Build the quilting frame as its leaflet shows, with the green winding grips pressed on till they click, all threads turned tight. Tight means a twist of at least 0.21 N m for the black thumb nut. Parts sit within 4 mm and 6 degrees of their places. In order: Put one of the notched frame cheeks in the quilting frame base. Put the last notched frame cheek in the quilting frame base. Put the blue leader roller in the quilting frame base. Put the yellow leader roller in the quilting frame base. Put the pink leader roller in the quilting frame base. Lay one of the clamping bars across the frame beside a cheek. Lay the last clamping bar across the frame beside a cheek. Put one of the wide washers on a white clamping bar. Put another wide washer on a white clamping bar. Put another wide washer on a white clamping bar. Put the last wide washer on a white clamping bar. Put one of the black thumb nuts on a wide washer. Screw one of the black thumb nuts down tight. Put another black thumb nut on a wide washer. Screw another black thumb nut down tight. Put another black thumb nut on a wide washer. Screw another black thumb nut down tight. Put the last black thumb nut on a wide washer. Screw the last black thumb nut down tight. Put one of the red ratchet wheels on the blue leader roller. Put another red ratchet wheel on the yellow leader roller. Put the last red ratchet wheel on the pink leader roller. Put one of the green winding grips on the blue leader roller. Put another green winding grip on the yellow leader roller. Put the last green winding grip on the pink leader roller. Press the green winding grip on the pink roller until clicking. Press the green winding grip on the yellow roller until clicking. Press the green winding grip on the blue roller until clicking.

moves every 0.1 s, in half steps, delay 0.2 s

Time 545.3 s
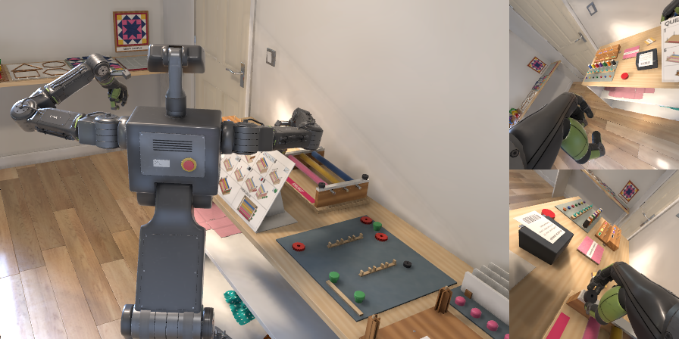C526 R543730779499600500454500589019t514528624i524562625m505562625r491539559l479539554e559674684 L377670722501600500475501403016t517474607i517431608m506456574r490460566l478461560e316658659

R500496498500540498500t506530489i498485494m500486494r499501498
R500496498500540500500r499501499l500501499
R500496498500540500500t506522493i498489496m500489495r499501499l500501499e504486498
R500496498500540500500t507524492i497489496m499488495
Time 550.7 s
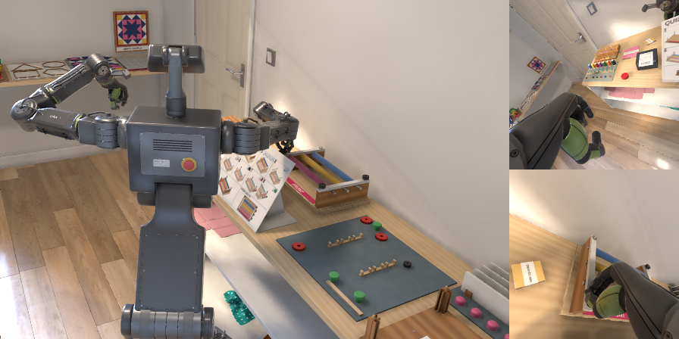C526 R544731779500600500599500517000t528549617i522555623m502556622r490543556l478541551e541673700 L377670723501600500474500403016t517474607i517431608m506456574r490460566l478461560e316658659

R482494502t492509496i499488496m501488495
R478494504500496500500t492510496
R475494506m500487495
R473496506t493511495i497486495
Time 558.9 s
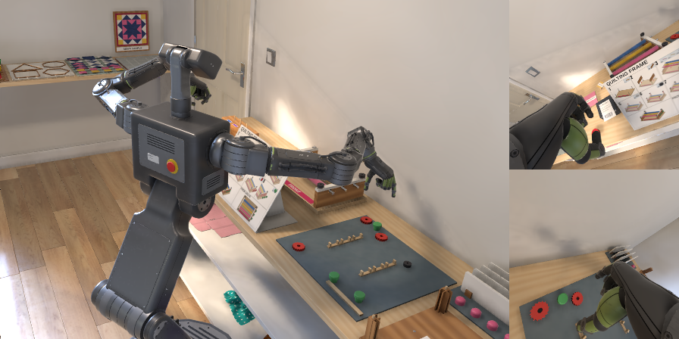C526 R629719661500600499589499455052t515502624i515594625m506543575r490540566l479539559e574668602 L451670743501600500422501438016t517474607i517431608m506456574r490460566l478461560e364658730

R534556411503508501500t500514500i500487500
R533552409503508501500t500502500i500495501
R531548406500506500500t500508499i500492500m500500499r500500499l500500499
R530546404500504500500t500502500i500496500m500500499r499500500l500500501e494500452
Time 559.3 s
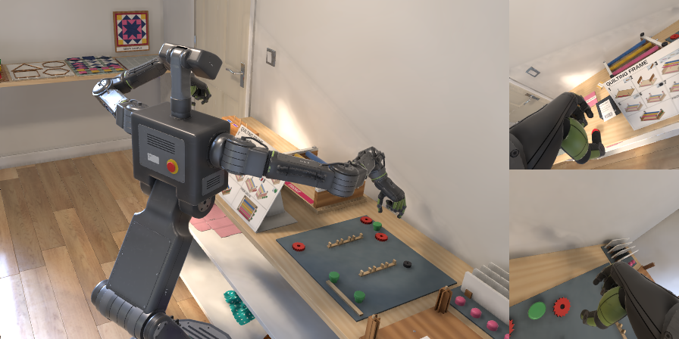C526 R637731642500600500586500450031t515515625i515580625m506543575r490540566l479539559e574671590 L451670743501600500422501438016t517474607i517431608m506456574r490460566l478461560e364658730

R530546404i500495500m500501500l500500501
R529546407t500501500i500497500m500500501r500500501
R524546417t501514497i502485497m500500498r500501498l500500498
R516540438t500502500i500499500m500499500r501500500l500500499
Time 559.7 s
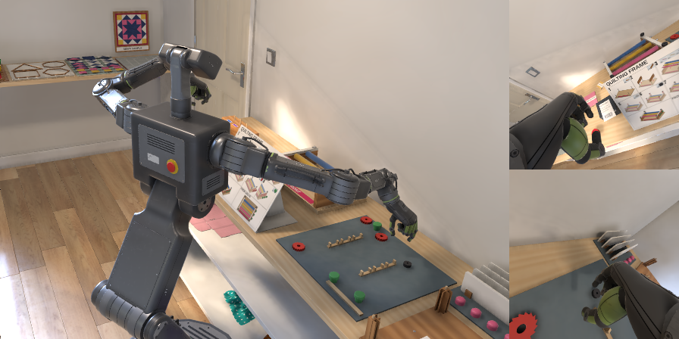C526 R644742622499600500586501448027t515518624i515575626m506544574r490540566l479539560e572672580 L451670743501600500422501438016t517474607i517431608m506456574r490460566l478461560e364658730

R509534461m500500501
R504518483499502498500m500500501r500500501l500500501
hold
R497496499
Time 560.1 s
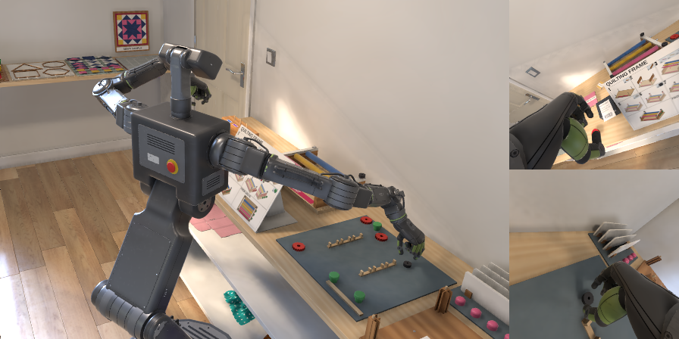C526 R647750612500600500585500448023t515521624i515573625m506543574r491540566l478539559e571674578 L451670743501600500422501438016t517474607i517431608m506456574r490460566l478461560e364658730

hold
hold
hold
R497498502
hold
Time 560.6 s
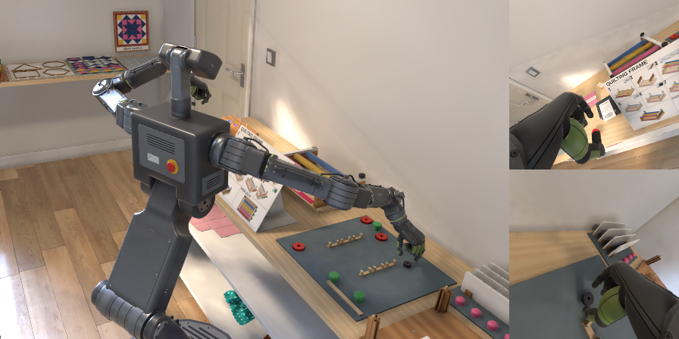C526 R647750612500600500585500448024t515520624i515574626m506543574r490540566l478539560e571674578 L451670743501600500422501438016t517474607i517431608m506456574r490460566l478461560e364658730

R497496502
hold
hold
hold
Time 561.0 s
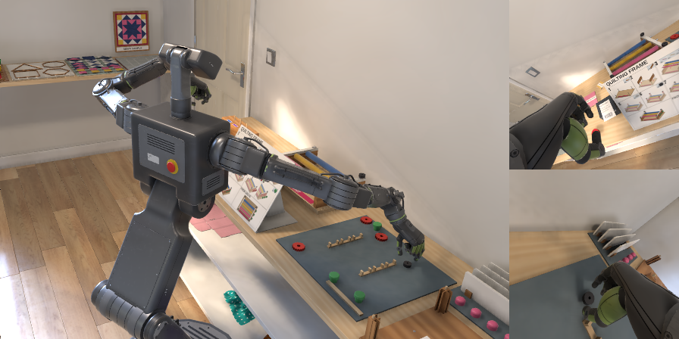C526 R647750613500600500585500448024t515520624i515574626m506543574r490540566l478539560e571674578 L451670743501600500422501438016t517474607i517431608m506456574r490460566l478461560e364658730

R499498498
R499502494
R497506492
R497506492
R499506494
R499506494
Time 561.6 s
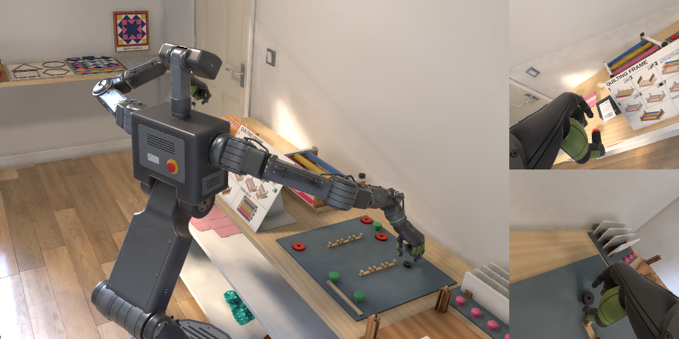C526 R647751612500600500585500448024t515520624i515574626m506543574r490540566l478539560e571674578 L451670743501600500422501438016t517474607i517431608m506456574r490460566l478461560e364658730

R499506494
R498506497500498500500
R496508498
R496508498
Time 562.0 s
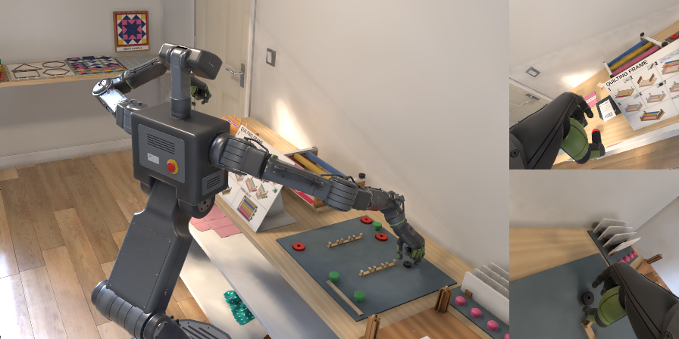C526 R647753611500600500585500448024t515520624i515574626m506543574r490540566l478539560e571675578 L451670743501600500422501438016t517474607i517431608m506456574r490460566l478461560e364658730

R499508498
R499506498
R497506499
R498506501
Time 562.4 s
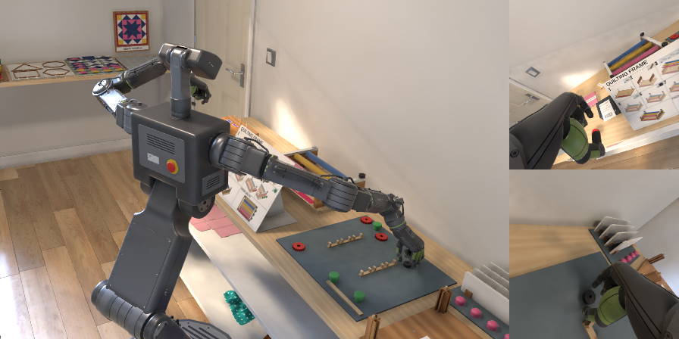C526 R647755610500600500586500448024t515520624i515574626m506543574r490540566l478539560e571676578 L451670743501600500422501438016t517474607i517431608m506456574r490460566l478461560e364658730

R498506501
R497506499
R497496499
hold
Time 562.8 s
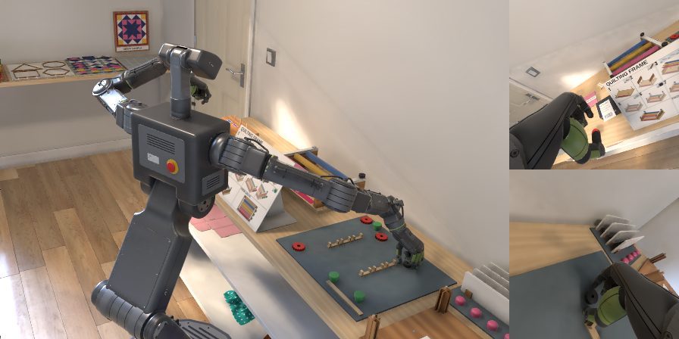C526 R647757611500600500586500448024t515520624i515573625m506543574r490540566l478539560e571677579 L451670743501600500422501438016t517474607i517431608m506456574r490460566l478461560e364658730

hold
hold
hold
hold
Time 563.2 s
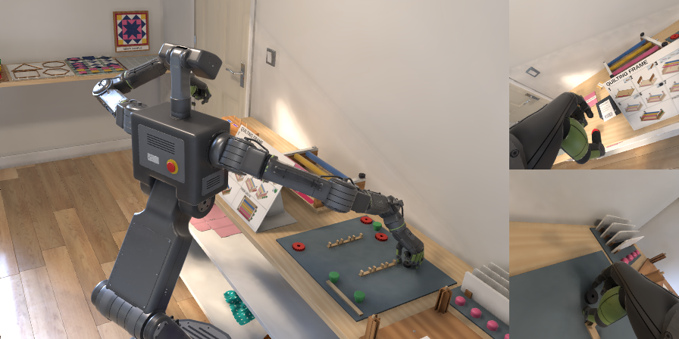C526 R647757611500600500586500448024t515520624i515574626m506543574r490540566l478539560e571677579 L451670743501600500422501438016t517474607i517431608m506456574r490460566l478461560e364658730

R497496499t500504500i500496500
R497494499t500506500i500495500
Ri500495500
Rt500505500i500494500
Rt500504500i500494500
Rt500504500i500494500
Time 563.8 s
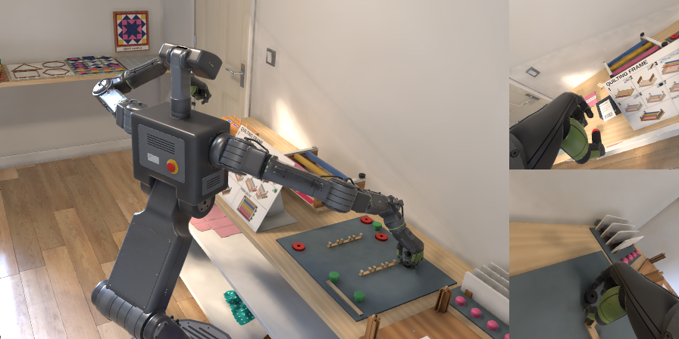C526 R647756610500600500586500448016t515525624i515569626m506543574r490540566l478539560e571676579 L451670743501600500422501438016t517474607i517431608m506456574r490460566l478461560e364658730

Rt500501500
Rt500504499i500495499
Rt501508498i501492497m500500498r500500498l501500498
Rt501512496i502489496m500500497r500500497
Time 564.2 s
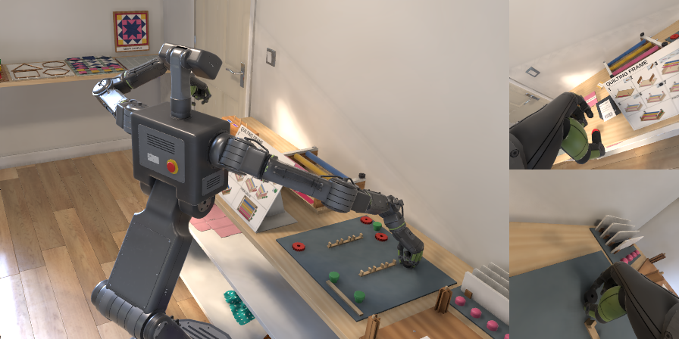C526 R647756611500600500586500448012t515527625i515565626m506543574r490540566l478539560e571676579 L451670743501600500422501438016t517474607i517431608m506456574r490460566l478461560e364658730

Rt501512497m500500497l501501497
Ri501489497m500500497r500500497
Rm500500497r500500497l501500498
R499494498m500500497l500500498
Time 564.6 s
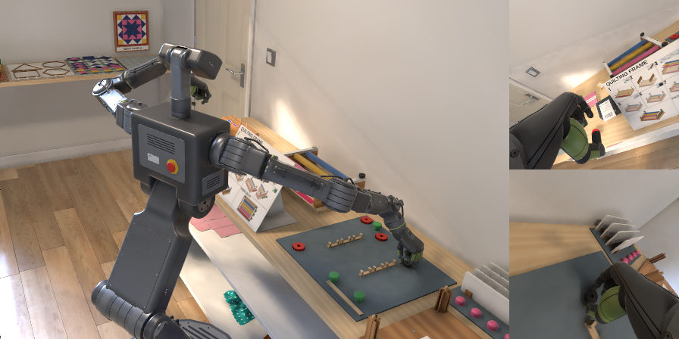C526 R647756611500600500586500448011t515528624i516564625m506543571r490540563l479540557e571676579 L451670743501600500422501438016t517474607i517431608m506456574r490460566l478461560e364658730

R499476498i502488497m500500497r500500497l500500498
R497454499
R499436498502504499500m500500497r500501497l500501498
R500424496502510499500
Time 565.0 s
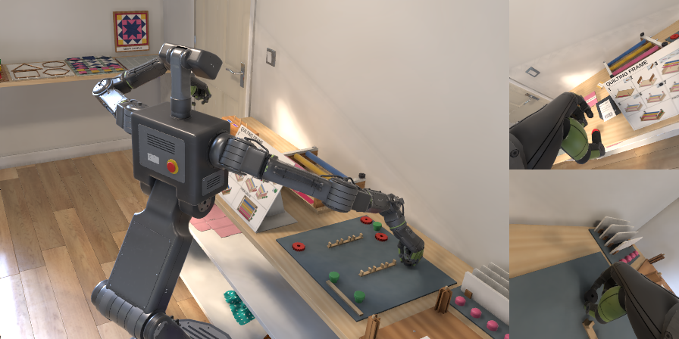C526 R647752611500600500586500448011t515528624i515564625m506544567r490540560l479540554e571674577 L451670743501600500422501438016t517474607i517431608m506456574r490460566l478461560e364658730

R503410489500522500500t500512497m500500497r500501498l500501498
R507398484500532500500
R507396481500536500500
R506402482498536501500t501512497m500501499r499501499l500501499
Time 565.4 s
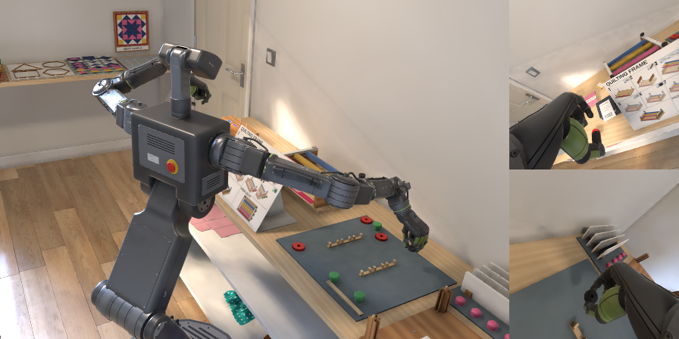C526 R647736609500600500579500439011t515528624i515564625m506544564r490541558l478541552e571670574 L451670743501600500422501438016t517474607i517431608m506456574r490460566l478461560e364658730

R504422488498526501500
R502446492500514500500
R499472494r500501499
hold
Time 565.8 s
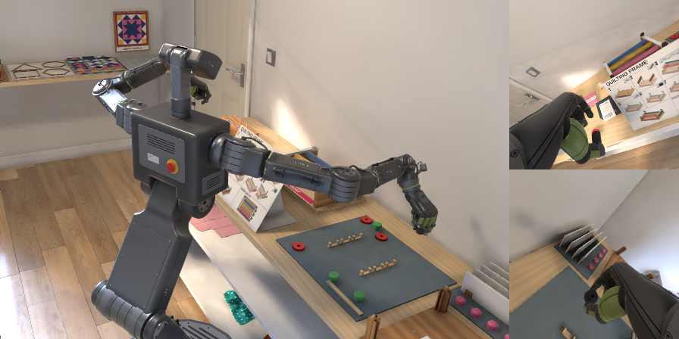C526 R649717606500600500563500422011t515528624i515564625m506544563r490542556l478542551e572666577 L451670743501600500422501438016t517474607i517431608m506456574r490460566l478461560e364658730

R499498498500500500500
hold
hold
B501501501
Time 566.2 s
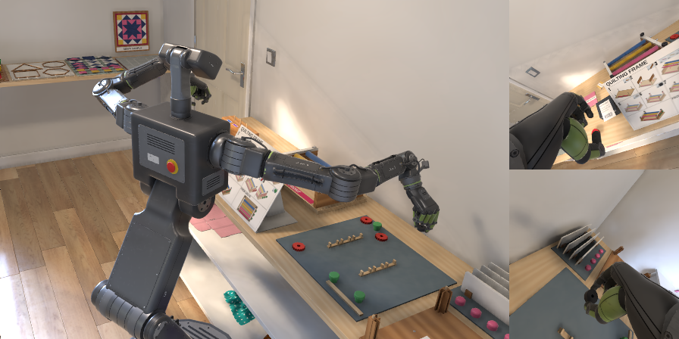C526 R649716605500600501562500422011t515528624i515564625m506544563r490543556l478542551e572666577 L451670743501600500422501438016t517474607i517431608m506456574r490460566l478461560e364658730

B505508509
B512521524
B519534539
B523543548
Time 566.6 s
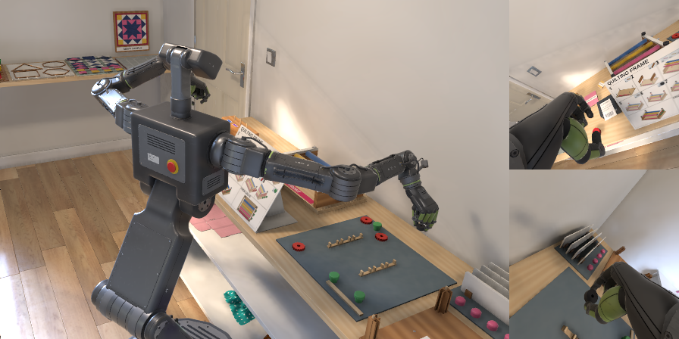C526 R649717614500600501565501424011t515528624i515564625m506544563r490543556l478542551e572666585 L446669745500600501423501436016t517474607i517431608m506456574r490460566l478461560e359658731

B524544549
B522539543
B516528531
B507513515
